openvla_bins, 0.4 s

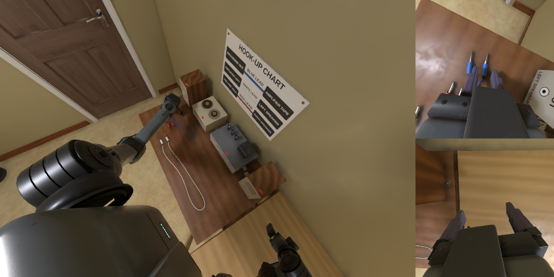R 310 429 602, 26 18 95, 66 68 -31, 94. L -270 -207 995, -34 5 94, 71 -64 29, 30. Base. Head 49 66. Camera 866, 0 -41 -91

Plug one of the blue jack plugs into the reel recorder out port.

128 128 128 128 128 128 255 125 133 146 128 127 126 82 128 128 128 128 128
